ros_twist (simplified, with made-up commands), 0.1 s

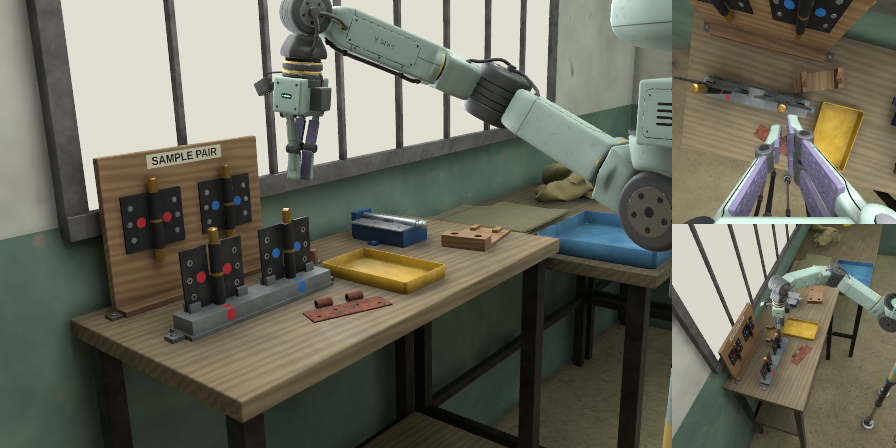R 659 356 219, 9 7 -99, 50 -87 -2, 6. Base. Camera -300 841 390, 84 -49 -24, -51 -86 -4

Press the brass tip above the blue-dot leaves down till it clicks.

twist: {linear: {x: -0.092, y: -0.071, z: 0.083}, angular: {x: 0.40, y: -0.50, z: 0.00}}
gripper: {position: 0.042}
cmd_vel: {linear: {x: 0.000, y: 0.000}, angular: {z: 0.00}}
